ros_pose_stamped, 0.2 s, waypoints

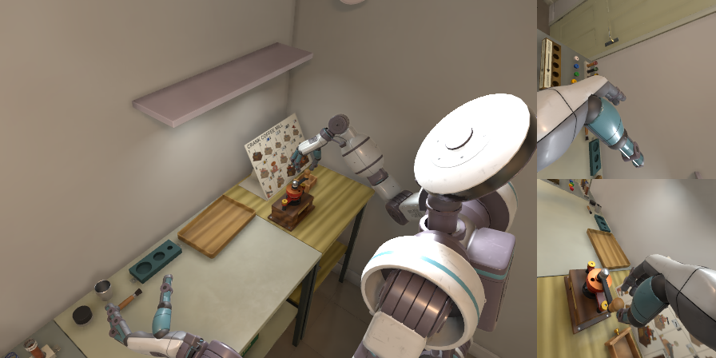R 679 -407 1016, 6 1 -100, 71 70 5, 41, tips 22 27 153, 34 88 155, 9 88 154. L 540 543 1251, 88 -47 11, -47 -80 36, 119, tips 21 14 152, 30 -130 154, 6 -130 154. Base. Camera 38 754 2001, 46 -63 -63, -79 -62 4
right_pose: {position: {x: 0.6786, y: -0.4069, z: 1.0160}, orientation: {x: 0.385, y: 0.922, z: 0.016, w: 0.027}}
right_gripper: {position: 0.0406}
right_thumb: {thumb_x: 0.0217, thumb_y: 0.0271, thumb_z: 0.1533}
right_index: {index_x: 0.0340, index_y: 0.0885, index_z: 0.1551}
right_middle: {middle_x: 0.0089, middle_y: 0.0877, middle_z: 0.1543}
left_pose: {position: {x: 0.5403, y: 0.5428, z: 1.2512}, orientation: {x: 0.666, y: -0.041, z: 0.677, w: 0.310}}
left_gripper: {position: 0.1190}
left_thumb: {thumb_x: 0.0214, thumb_y: 0.0135, thumb_z: 0.1519}
left_index: {index_x: 0.0299, index_y: -0.1296, index_z: 0.1536}
left_middle: {middle_x: 0.0058, middle_y: -0.1301, middle_z: 0.1545}
base: {forward: 0.0000, left: 0.0000, turn_left: 0.000}

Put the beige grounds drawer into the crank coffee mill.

right_pose: {position: {x: 0.6787, y: -0.4063, z: 1.0213}, orientation: {x: 0.385, y: 0.922, z: 0.019, w: 0.026}}
right_thumb: {thumb_x: 0.0217, thumb_y: 0.0274, thumb_z: 0.1532}
right_index: {index_x: 0.0339, index_y: 0.0886, index_z: 0.1551}
right_middle: {middle_x: 0.0089, middle_y: 0.0874, middle_z: 0.1538}
left_pose: {position: {x: 0.5403, y: 0.5427, z: 1.2514}, orientation: {x: 0.666, y: -0.041, z: 0.677, w: 0.310}}
base: {forward: 0.0000, left: -0.0001, turn_left: 0.000}
